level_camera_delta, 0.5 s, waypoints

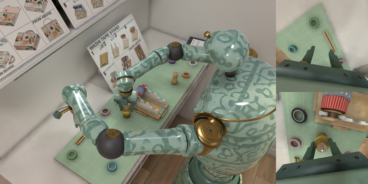R -54 979 798, 1 100 0, 99 -1 -15, 44. L -240 906 638, 0 100 -1, -26 1 97, 48. Base. Camera 1048, 0 73 68, 100 0 0

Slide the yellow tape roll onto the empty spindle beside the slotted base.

R499530501500500500490 L500500500 B500500500
